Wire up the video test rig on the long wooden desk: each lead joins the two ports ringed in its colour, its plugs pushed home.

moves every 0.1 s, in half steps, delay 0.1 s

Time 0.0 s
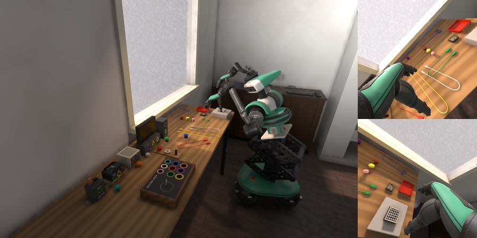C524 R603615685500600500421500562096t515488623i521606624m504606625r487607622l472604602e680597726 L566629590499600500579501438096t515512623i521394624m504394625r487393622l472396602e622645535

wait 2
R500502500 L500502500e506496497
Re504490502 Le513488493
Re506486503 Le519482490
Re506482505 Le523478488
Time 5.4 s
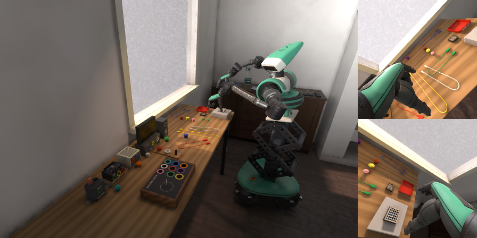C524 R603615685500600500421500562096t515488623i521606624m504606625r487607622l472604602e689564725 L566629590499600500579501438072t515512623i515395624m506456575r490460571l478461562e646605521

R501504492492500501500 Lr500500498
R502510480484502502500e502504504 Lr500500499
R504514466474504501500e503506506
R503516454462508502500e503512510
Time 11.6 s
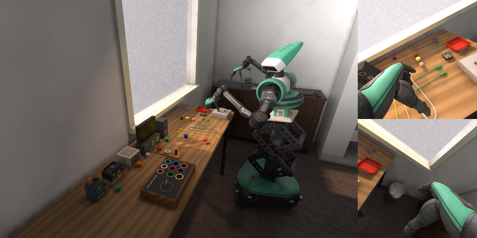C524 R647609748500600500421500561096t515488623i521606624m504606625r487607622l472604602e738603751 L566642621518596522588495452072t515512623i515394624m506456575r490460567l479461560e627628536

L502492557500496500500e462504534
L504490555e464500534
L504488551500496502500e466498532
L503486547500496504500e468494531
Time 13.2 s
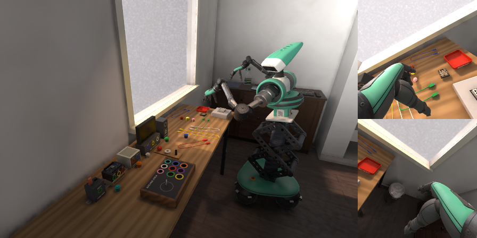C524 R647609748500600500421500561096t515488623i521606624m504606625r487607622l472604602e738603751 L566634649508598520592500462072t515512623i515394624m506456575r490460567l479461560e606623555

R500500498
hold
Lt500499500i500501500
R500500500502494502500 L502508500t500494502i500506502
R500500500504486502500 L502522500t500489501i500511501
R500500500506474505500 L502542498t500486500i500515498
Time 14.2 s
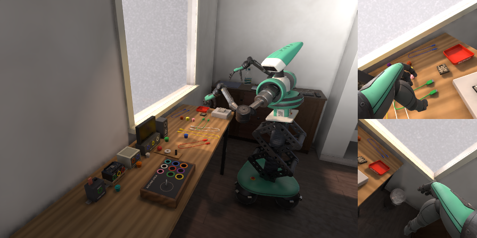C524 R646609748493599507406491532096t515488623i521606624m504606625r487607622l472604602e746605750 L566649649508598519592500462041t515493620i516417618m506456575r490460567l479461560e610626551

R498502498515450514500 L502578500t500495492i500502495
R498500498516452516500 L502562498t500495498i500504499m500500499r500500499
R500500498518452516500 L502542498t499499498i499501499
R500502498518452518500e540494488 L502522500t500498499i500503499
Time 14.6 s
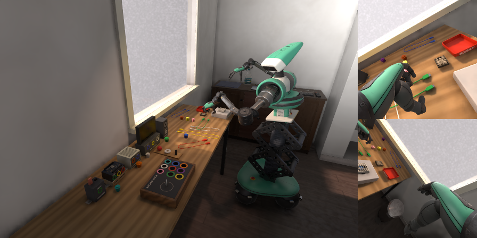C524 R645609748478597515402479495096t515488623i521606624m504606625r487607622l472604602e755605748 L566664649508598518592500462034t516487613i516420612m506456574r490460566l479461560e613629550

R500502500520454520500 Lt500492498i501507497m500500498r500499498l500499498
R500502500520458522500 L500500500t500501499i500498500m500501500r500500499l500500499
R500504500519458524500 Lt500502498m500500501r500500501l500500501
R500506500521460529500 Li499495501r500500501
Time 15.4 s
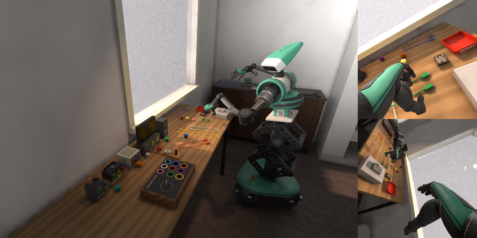C524 R643610748434573517438460433096t515488623i521606624m504606625r487607622l472604602e769603743 L566666649508598519592500462034t515487610i515419611m506456574r490460566l479461560e613629550

R500506500524474541500
R498504500522480539500
R498504500518486534500
R496504496517488530500e498530498
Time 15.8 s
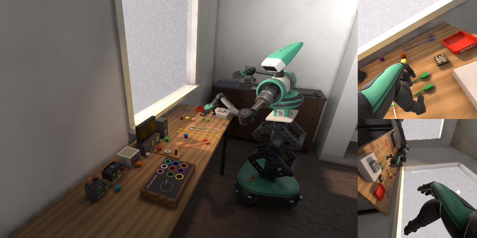C524 R642610748416552515460458419096t515488623i521606624m504606625r487607622l472604602e771602741 L566666649508598519592500462034t515487610i515419611m506456574r490460566l479461560e613629550

R496504496517488532500e494570495
R498508500518490538500e487610487
R500508504516494536500e480616480
R500504502513496528500e478592479
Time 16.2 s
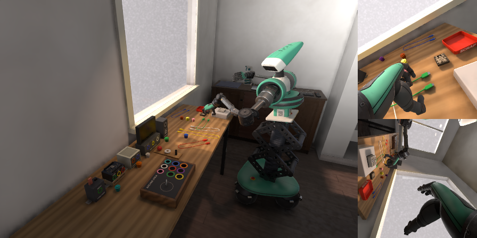C524 R641610748404523513479462410096t515488623i521606624m504606625r487607622l472604602e769621739 L566666649508598519592500462034t515487610i515419611m506456574r490460566l479461560e613629550

R498502500508496515500
hold
R500500498
hold
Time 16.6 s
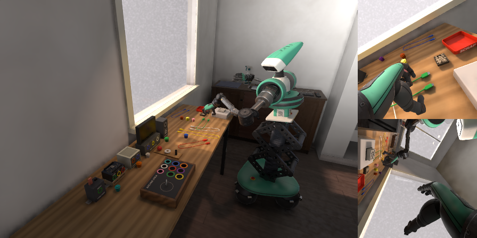C524 R641610748402513512484464408096t515488623i521606624m504606625r487607622l472604602e767627737 L566666649508598519592500462034t515487610i515419611m506456574r490460566l479461560e613629550

hold
L502506502
L505514507
L509526511500498500500
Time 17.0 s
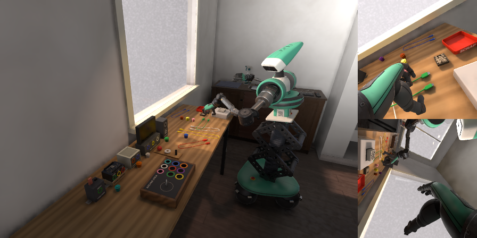C524 R641610748402514512484464408096t515488623i521606624m504606625r487607622l472604602e767627737 L566667650508598519592500462034t515487610i515419611m506456574r490460566l479461560e613630550

L511532511
L509526511502498500500
L507518507
L504508502
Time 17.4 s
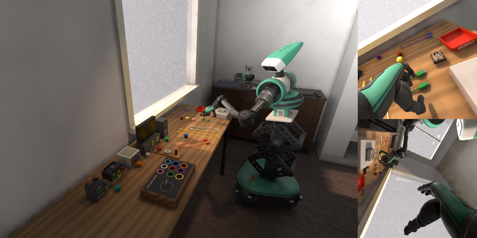C524 R641610748402514512484464408096t515488623i521606624m504606625r487607622l472604602e767627737 L568673652508598519593500463034t515487610i515419611m506456574r490460566l479461560e614633552

L502502502
hold
L500500500
hold
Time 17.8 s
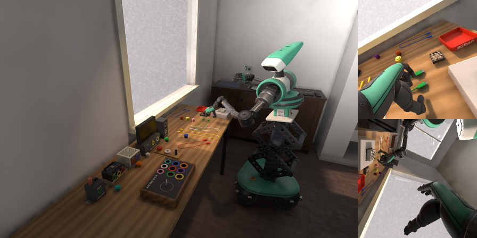C524 R641610748402514512484464408096t515488623i521606624m504606625r487607622l472604602e767627737 L569674652508598519593500463034t515487610i515419611m506456574r490460566l479461560e615634552

L502508498
L504516498
L504524500
L502526500
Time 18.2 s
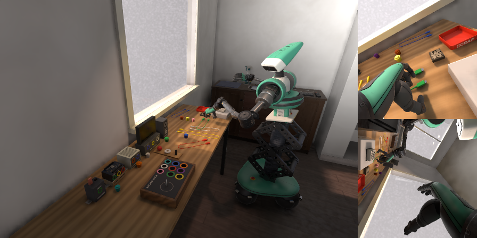C524 R641610748402514512484464408096t515488623i521606624m504606625r487607622l472604602e767627737 L569677652508598519593500463034t515487610i515419611m506456574r490460566l479461560e615635552

L498524500
L496518502500498500500t500503504i500497504
L496508502t500507510i500492512
L494500503t500509513i500492513
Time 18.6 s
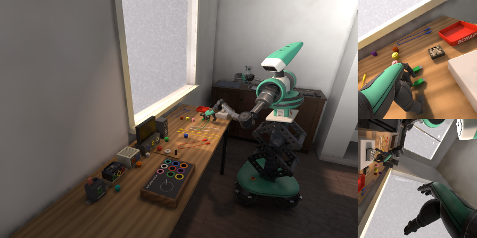C524 R641610748402514512484464408096t515488623i521606624m504606625r487607622l472604602e767627737 L568681653508598519593500464040t515490615i515415618m506456574r490460566l479461560e616637553

L492500503t500505509
L494506501t501501504i500495503
L492510503t500500501i501494501
L492510503t499500500i501495500
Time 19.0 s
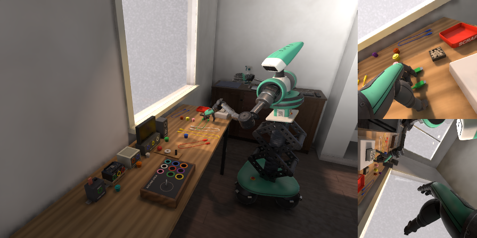C524 R642610748402513512484464408096t515488623i521606624m504606625r487607622l472604602e767627737 L567680653507598520593501464047t516497624i515413626m506456574r490460566l479461560e616637554

L492510503t501500500
L492510501t501499499i500497497
L494510501498502498500t500494494i499505489
Lt500487485i500510482
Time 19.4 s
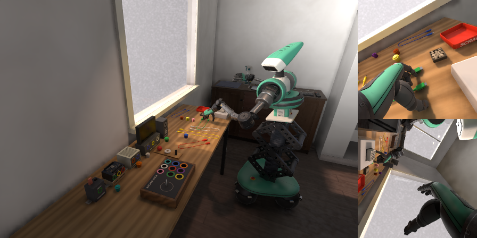C524 R642610748402513512484464408096t515488623i521606624m504606625r487607622l472604602e767627737 L566680654507598520593501464049t517498623i516412624m506456574r490460566l479461560e615637554

Lt499487484i501510485
L500502500t500489489i501510493
Lt501489495i501510498
L500502498t501490499i501505500
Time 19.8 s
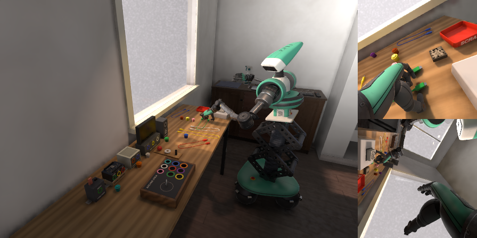C524 R641610748402514512484464408096t515488623i521606624m504606625r487607622l472604602e767627737 L565681654508598519593500463023t516480607i517428608m506456574r490460566l479461560e615638555

L498504500t500497500i500505500
L498504500t500501500i500503500
L500504500t500501500
L500504500t500498500i500501500
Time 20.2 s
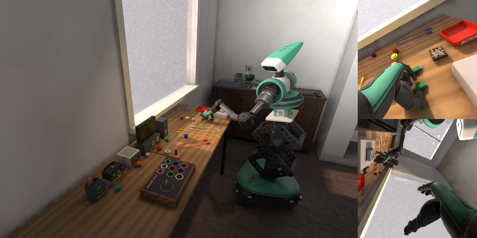C524 R641610748402514512484464408096t515488623i521606624m504606625r487607622l472604602e767627737 L565682654508598519593500463017t517477607i517433608m506456574r490460566l479461560e615638555

L500504500t500497499i501504499
L500504500t501488496i502512495m500500497r500500497l500500498
L500504500500498500500t500498499i500502499m500501500r499500500l501500500
L500504500t500501501i499496502m500500501r500500501
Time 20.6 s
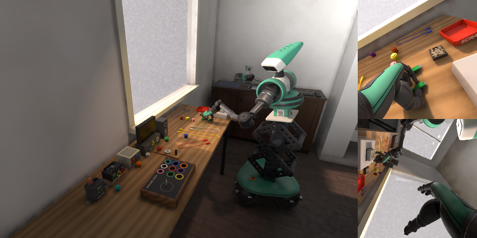C524 R641610748402514512484464408096t515488623i521606624m504606625r487607622l472604602e767627737 L565683654508598519593500464005t517469605i518440605m506457572r490460565l479461559e616638555

Li499493503l500500501
L500504500
L500506500
L500508498
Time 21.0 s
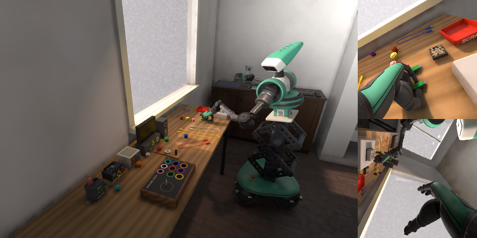C524 R641610748402514512484464408096t515488623i521606624m504606625r487607622l472604602e767627737 L565684654507598519593500464013t517473607i518433608m506456574r490460566l478461560e616639555

L500510498e498494498
L500512498e498496498
Lt500501500
hold
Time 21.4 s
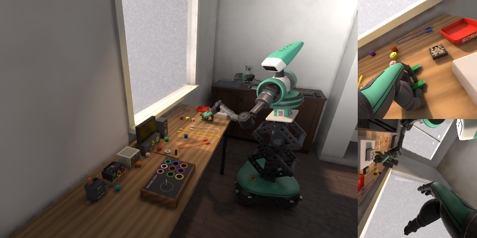C524 R642610748402513512484464408096t515488623i521606624m504606625r487607622l472604602e767627737 L565684654507598520593501464013t517473606i518433607m506456574r490460566l478461560e616638555

Lt500501501i499500500
hold
Lt500498501i500502501
Lt500496501i500504501
hold
L500508500t500496500i501505500
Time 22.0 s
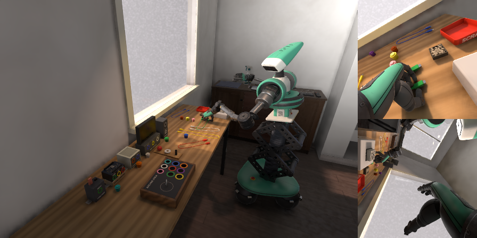C524 R642610748402513512484464408096t515488623i521606624m504606625r487607622l472604602e767627737 L565684654507598520593501464011t518472606i518435608m506456574r490460566l478461560e616638555

L500506500i501505500
Lt500497500
Li500504501
Lt500497501i500504501
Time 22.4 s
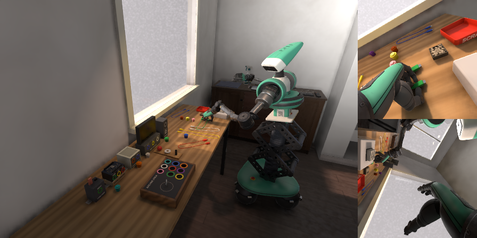C524 R641610748402514512484464408096t515488623i521606624m504606625r487607622l472604602e767627737 L565684654507598519593500464005t518468606i519440607m506456574r490460566l478461560e615638555

Lt500497501i500504501
L502504498t500501500i500501500
L502504498t500497498i500504497m500500499r500500499l501500499
L502496498t501493496i502508495m500500497r500500497l501500497
L500482498t501490495i502509495
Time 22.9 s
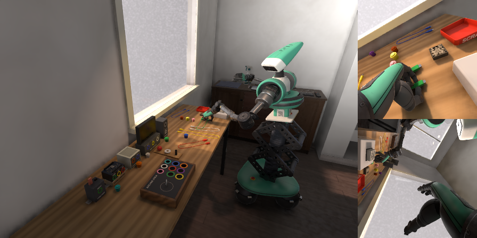C524 R641610748402514512484464408096t515488623i521606624m504606625r487607622l472604602e767627737 L565684654507598519593500464002t518467606i518442607m506456574r490460566l479461559e615638555

L498462496t500492497i501508496m500500497r500500497l501500497
L495446491t500495498i500506497m500500497r500500497l501500497
L486426478496496500500t500496499i501505498m500500497r500500497
L478410463494492499500t500496498m500500497r500500497l500500498
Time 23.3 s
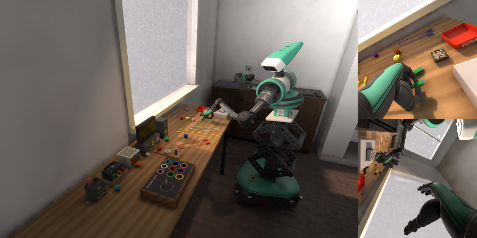C524 R641610748402514512484464408096t515488623i521606624m504606625r487607622l472604602e767627737 L564675652507598519593500464002t518466606i518442608m506456569r490460561l479461555e613633553

L471400452494490497500i501506497m500500497r500500497l500500498
L470396446494486497500t501494497i501507496m500500497l500499498
L466394442494482497500t501493497i501508496m500500497r500499498
L466394442496480498500t501492496i502509495m500500497l500499499
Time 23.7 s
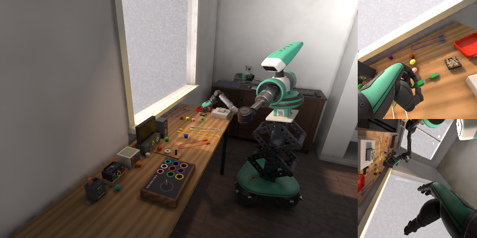C524 R641610748402514512484464408096t515488623i521606624m504606625r487607622l472604602e767627737 L559656643507598516596498472002t518466606i518442608m506456566r491460559l479461553e611625550

L468394444500480500500t501491496i502510495m500499498l500499499
L469396452506482501500t501490495i502511494r499499499e495456489
L478396481514486502500t501491496i502509495m500499499l500499499e489474505
L489396513522490504500t501492496i502508495r500499499
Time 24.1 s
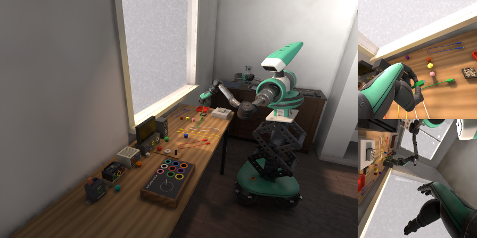C524 R641610748402514512484464408096t515488623i521606624m504606625r487607622l472604602e767627737 L552630630505598520599498487002t518466606i518443608m506455563r490459557l479459552e609614547

L495396542531494508500t500496498i501505497r500499499l500499499
L500396558535496508500
L503398567538496506500r500498499
L505398567538498506500t501494497i501507496
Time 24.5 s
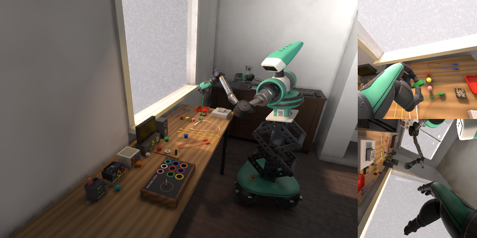C524 R641610748402514512484464408096t515488623i521606624m504606625r487607622l472604602e767627737 L551607641499591542600505492002t518466606i519442608m506455562r490458556l478458551e603617557

L505398561538498506500t501493497i501508496
L504396553536498506500t501492496i502509495
L505392543536496506500t501491495i502510494
L508392533534494504500t501490495
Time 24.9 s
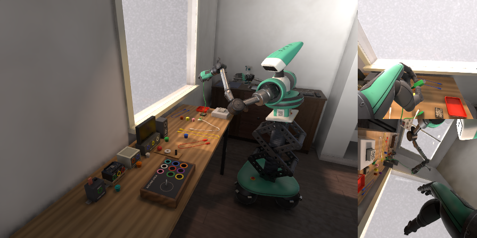C524 R641610748402514512484464408096t515488623i521606624m504606625r487607622l472604602e767627737 L551587653495578562599510495002t518466606i519442608m506455562r490457556l478458551e599616568

L511396527530496503500
L514404522528496503500
L519420514524496503500
L523436507518498500500
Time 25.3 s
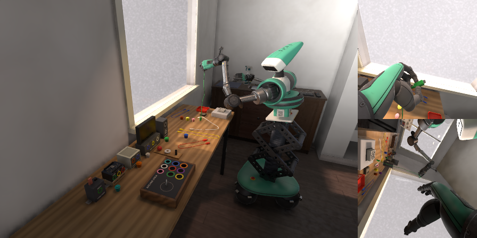C524 R641610748402514512484464408096t515488623i521606624m504606625r487607622l472604602e767627737 L554564660491562578599513501002t518466606i519443608m506455562r490457556l478458551e594611579

L532450502514500500500
L542458503512502499500e497484506
L550462504512502499500t501493497i501508496e497484506
L554462502512502499500t500496498i500505497
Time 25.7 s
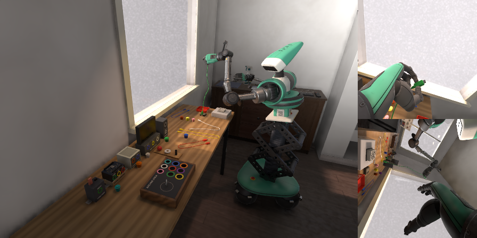C524 R641610748402514512484464408096t515488623i521606624m504606625r487607622l472604602e767627737 L560552661491552585599513503002t518466606i519443608m506455562r490457556l478458551e593607583

L550456502512502499500
R500498500 L544448501512500499500
L540452502512500499500
L542460503512500499500
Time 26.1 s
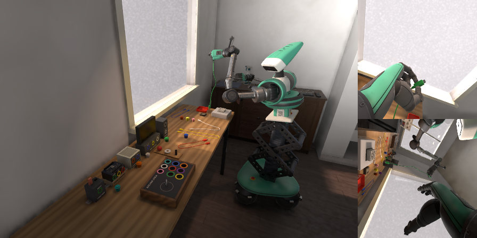C524 R641610748402514512484464408096t515488623i521606624m504606625r487607622l472604602e767627737 L571542662491544589599512504002t518466606i518442608m506455562r490457556l478458551e593603586

L546468503510502499500
L548472501508504499500
L540480502
L526488501504502500500
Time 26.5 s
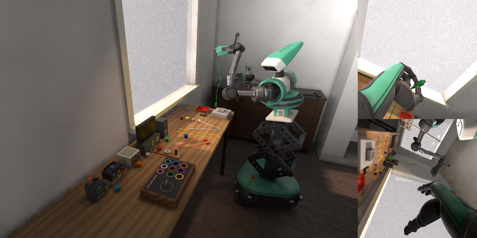C524 R641610748402514512484464408096t515488623i521606624m504606625r487607622l472604602e767627737 L582534663493536593599511503002t518466606i518442608m506455562r490457556l478458551e592598591

L512494499502500500500
hold
hold
hold
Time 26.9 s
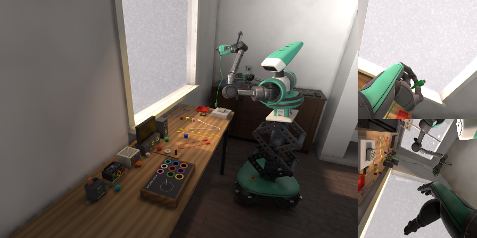C524 R641610748402514512484464408096t515488623i521606624m504606625r487607622l472604602e767627737 L585533663493536593599511504002t518466606i518442608m506455562r490457556l478458551e592597592

hold
hold
hold
hold
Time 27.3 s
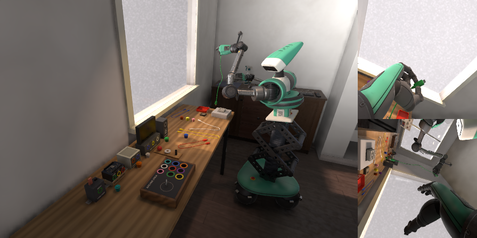C524 R641610748402514512484464408096t515488623i521606624m504606625r487607622l472604602e767627737 L584533663493536593599511503002t518466606i518442608m506455562r490457556l478458551e592598592

hold
B500501500
B501505501
B502511503
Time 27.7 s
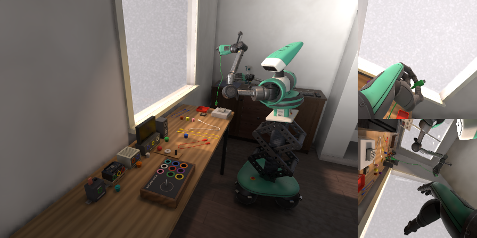C524 R641610748402514512484464408096t515488623i521606624m504606625r487607622l472604602e767627737 L584533663493536593599511503002t518466606i518442608m506455562r490457556l478458551e592598591

B503516505
B505522507
B506527509
B506532510
